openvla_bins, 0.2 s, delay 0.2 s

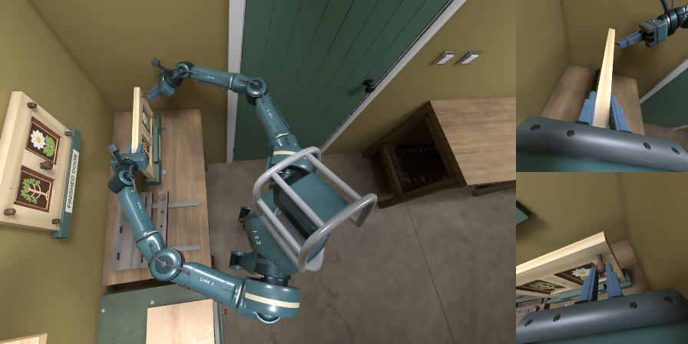R -468 -333 1012, -85 37 38, -16 -86 49, 15. L -477 -95 905, -19 -62 76, 98 -9 17, 22. Base. Camera 1132, 13 -34 -93

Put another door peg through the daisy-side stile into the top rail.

119 129 126 128 128 128 0 128 128 128 128 128 128 23 128 128 128
